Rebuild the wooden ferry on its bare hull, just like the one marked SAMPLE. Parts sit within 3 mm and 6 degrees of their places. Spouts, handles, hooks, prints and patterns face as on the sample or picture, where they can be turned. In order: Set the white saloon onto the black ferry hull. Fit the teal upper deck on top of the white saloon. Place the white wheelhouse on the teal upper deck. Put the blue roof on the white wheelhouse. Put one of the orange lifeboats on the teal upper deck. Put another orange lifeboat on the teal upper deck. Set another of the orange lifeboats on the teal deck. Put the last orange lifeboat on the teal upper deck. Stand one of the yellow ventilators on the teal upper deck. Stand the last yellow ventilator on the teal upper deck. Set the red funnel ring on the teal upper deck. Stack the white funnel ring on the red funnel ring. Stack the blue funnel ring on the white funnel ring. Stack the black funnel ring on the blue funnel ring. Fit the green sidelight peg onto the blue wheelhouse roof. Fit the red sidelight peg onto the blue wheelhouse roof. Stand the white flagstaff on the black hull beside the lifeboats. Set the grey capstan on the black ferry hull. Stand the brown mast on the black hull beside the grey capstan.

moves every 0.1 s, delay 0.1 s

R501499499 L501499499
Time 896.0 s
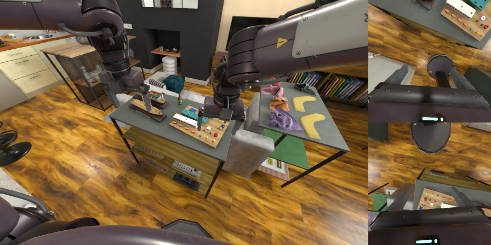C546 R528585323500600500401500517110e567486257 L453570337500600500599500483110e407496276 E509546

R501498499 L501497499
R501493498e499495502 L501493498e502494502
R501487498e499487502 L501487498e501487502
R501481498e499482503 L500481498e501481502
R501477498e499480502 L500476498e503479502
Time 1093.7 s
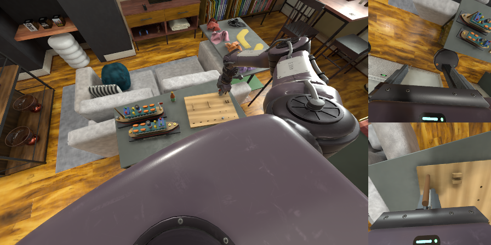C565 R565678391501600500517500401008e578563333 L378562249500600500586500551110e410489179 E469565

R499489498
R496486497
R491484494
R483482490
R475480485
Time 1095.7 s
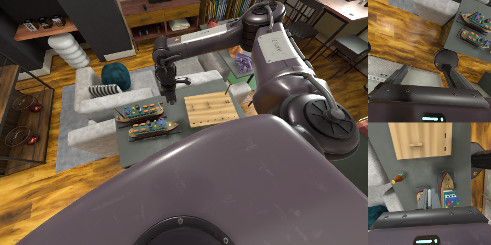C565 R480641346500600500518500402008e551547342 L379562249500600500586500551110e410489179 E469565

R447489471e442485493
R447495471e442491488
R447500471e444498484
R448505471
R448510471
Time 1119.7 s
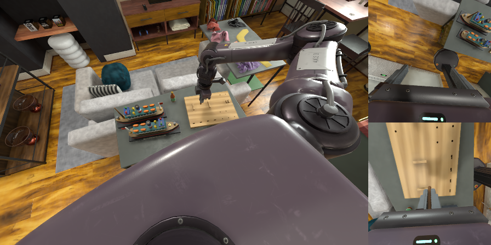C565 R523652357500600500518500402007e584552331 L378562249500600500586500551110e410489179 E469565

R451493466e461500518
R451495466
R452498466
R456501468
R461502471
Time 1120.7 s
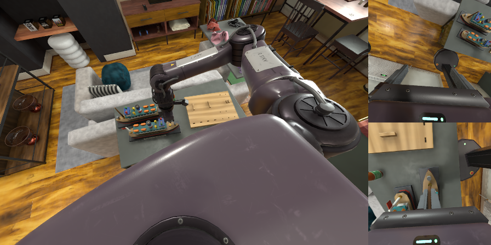C565 R479654327501600500518500402007e546559342 L379563249500600500586500551110e411489179 E469565

R500506499500500500500
hold
R502500500
hold
hold
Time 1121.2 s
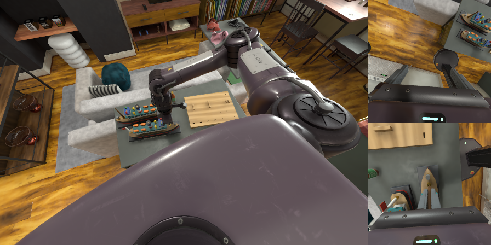C565 R478657326501600500519499402007e544560341 L379563249500600500586500551110e410489179 E469565

hold
hold
R502500500
R502500501
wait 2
R502501500
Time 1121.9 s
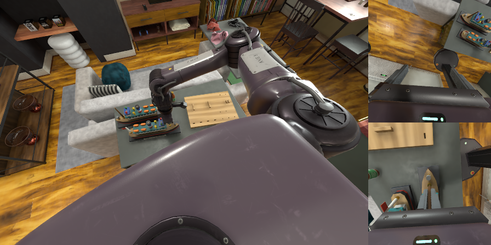C565 R478657327501600500519499402007e544560341 L379563249500600500586500551110e410489179 E469565

R501503500
R501503499
R501503499
R501504500
R501506500
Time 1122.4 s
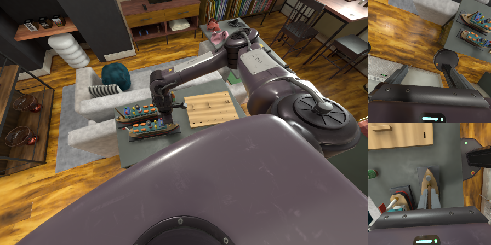C565 R478659327501600500519499402007e544561341 L379563249500600500586500551110e410489179 E469565

R501507500
R502508500
R502509500
hold
hold
R502511499
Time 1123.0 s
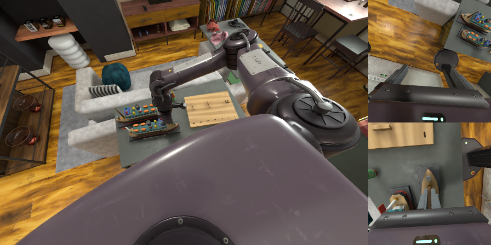C565 R477660328501600500519499402007e543562342 L378563249500600500586500551110e410489180 E469565

R502513499
R502513499
R502514499
hold
hold
R502514499
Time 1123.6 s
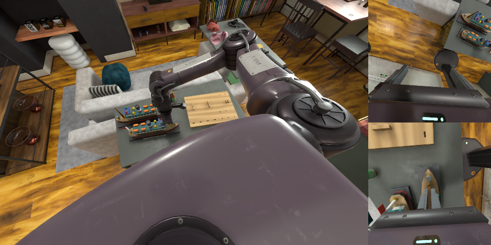C565 R477660328501600500519500402007e542562342 L378563250500600500586500551110e409489181 E469565

hold
R502515499
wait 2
R502507499
R502501499500500501510
R502500499500500501509
hold
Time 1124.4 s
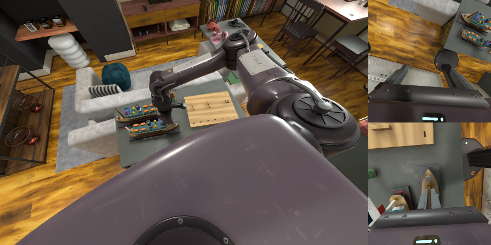C565 R478660327501600500519500402007e543562342 L378563249500600500586500551110e410489180 E469565

hold
hold
hold
hold
hold
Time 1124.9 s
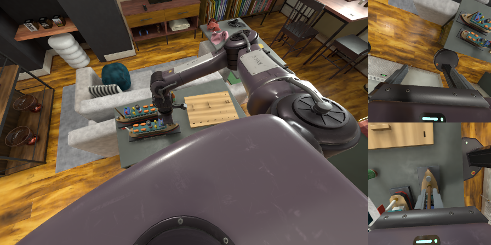C565 R478660327500600500519500402016e544562341 L378562249500600500586500551110e410489179 E469565

R501490500
R501480499
R501476499e499482503
R501476500e496477503
R501477500e498474503
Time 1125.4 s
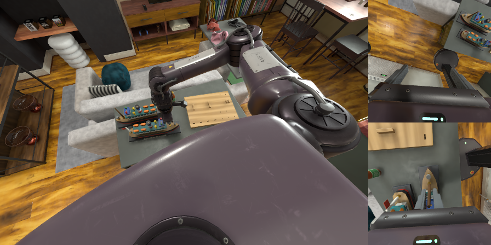C565 R478653327500600500519500402016e545558342 L379562249500600500586500551110e410489179 E469565

R501477499e499476502
R501477499e499481501
R502479499e500483500
R502487498e499486500
R502496497e497490500
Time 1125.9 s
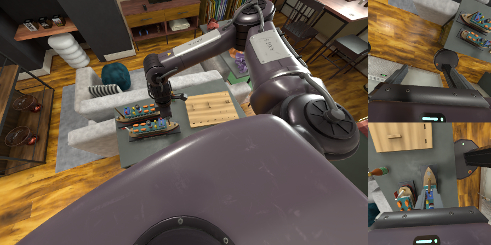C565 R478640327500600500519500402016e545544343 L379562249500600500586500551110e411490179 E469565

hold
R500500499
hold
R501499499500500500484
hold
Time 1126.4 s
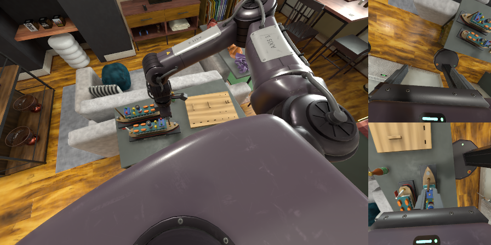C565 R478640326500600500519500402016e544544343 L379563249500600500586500551110e410490179 E469565

hold
hold
hold
hold
hold
hold
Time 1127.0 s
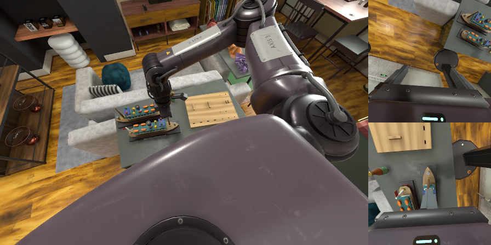C565 R478640326500600500519500402000e544543343 L379563249500600500586500551110e410490179 E469565

R502502500
R502504500
R501505500
R501505499
R502506499
R502507499
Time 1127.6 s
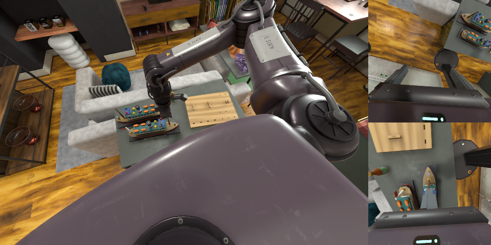C565 R478642326500600500519500402000e543544343 L378563249500600500586500551110e410490179 E469565

hold
hold
hold
hold
R504509499
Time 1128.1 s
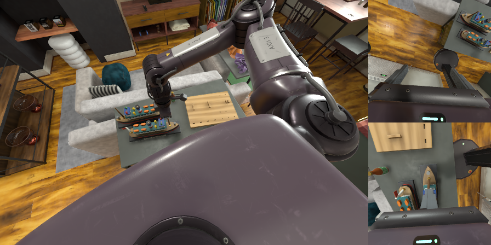C565 R477642327500600500519500402000e543544343 L378563249500600500586500551110e410490180 E469565

R504511499
hold
R504512499
hold
hold
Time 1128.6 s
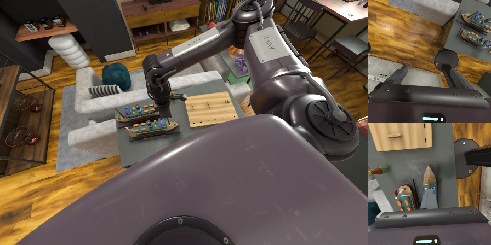C565 R477642327499600501519501402000e543545344 L378563249500600500586500551110e410490180 E469565

hold
hold
R505513498
R505514498
hold
hold
R506515499
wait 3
R507509498
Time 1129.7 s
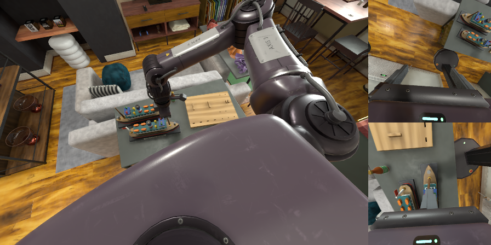C565 R476642327499600501519501402000e543545344 L378563250500600500586500551110e410490181 E469565

R507503498
R505499499
R503496499
R502495498
hold
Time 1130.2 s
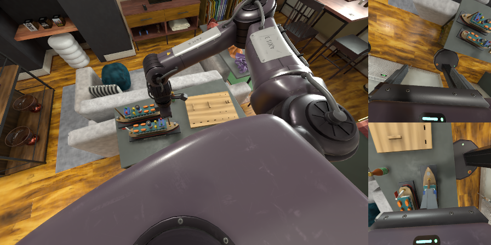C565 R478641326500600500519500402000e544544342 L378563249500600500586500551110e410489179 E469565

hold
hold
hold
hold
hold
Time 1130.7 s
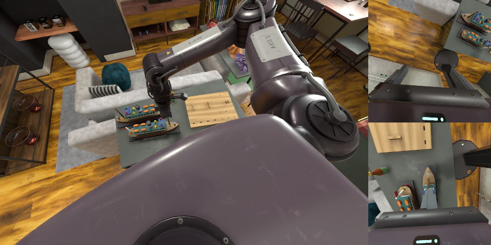C565 R478640326500600500519500402000e544544343 L378563249500600500586500551110e410490179 E469565

R501501499
hold
R501500500
hold
hold
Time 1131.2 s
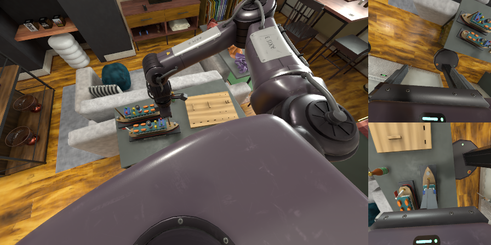C565 R478641326500600500519500402000e544544343 L379563249500600500586500551110e410490179 E469565

R501502499
R501505499
R502508499
R502509500
R503512500
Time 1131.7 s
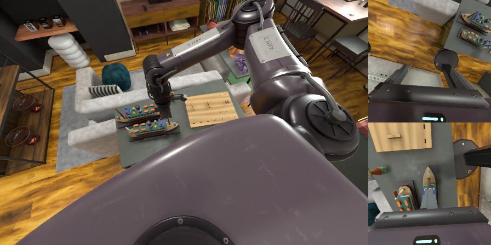C565 R477642326500600500519500402000e543545343 L378563249500600500586500551110e410490179 E469565

R503515500
R504517500
R506518499
R507517499
hold
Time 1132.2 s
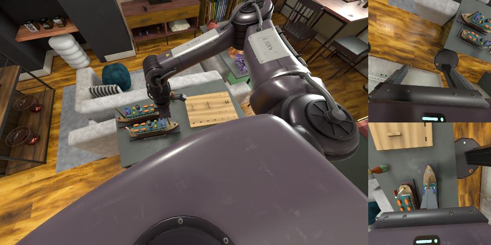C565 R476642327499600501519501402000e543546344 L378563250500600500586500551110e410490181 E469565

hold
R507510499
R508503499e501498500
R509496499e504495500
R511489499499500500540e507493499
R516486500500500500540
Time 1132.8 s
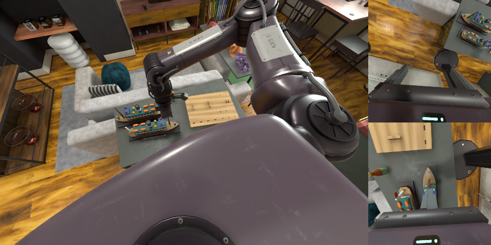C565 R480639326500600500519500402000e546543342 L379562249500600500586500551110e411489179 E469565

R523488500500500500540
R530492500500500500540
R536494502500500500540
R539497504500500500540
R538499503500500500540
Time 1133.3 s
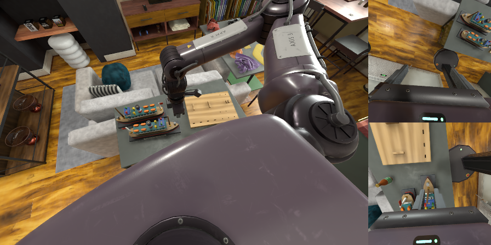C565 R496636327500600500519500402038e564541340 L378563249500600500586500551110e410490179 E469565

R532500502500500500540
R525500501500500500540
R517500500500500500540
R510500500500500499529
hold
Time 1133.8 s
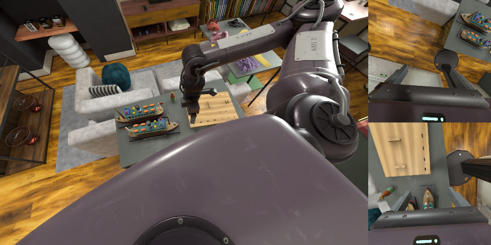C565 R507636328500600500519500402103e575542336 L378563249500600500586500551110e410490179 E469565

hold
hold
hold
hold
hold
R501499499
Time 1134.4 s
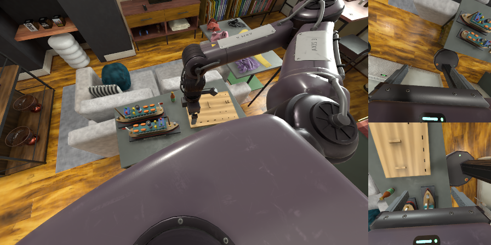C565 R508636328500600500519500402110e576542336 L378563249500600500586500551110e410489179 E469565

R501499499
hold
hold
hold
hold
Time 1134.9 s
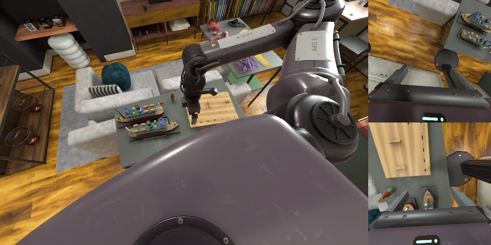C565 R508636328500600500519500402110e576542336 L378563249500600500586500551110e410490179 E469565

hold
hold
hold
hold
hold
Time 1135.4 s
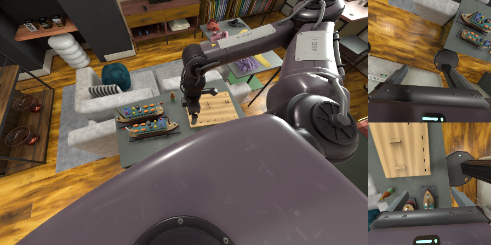C565 R508636328500600500519500402110e576542336 L378563249500600500586500551110e410490179 E469565

done
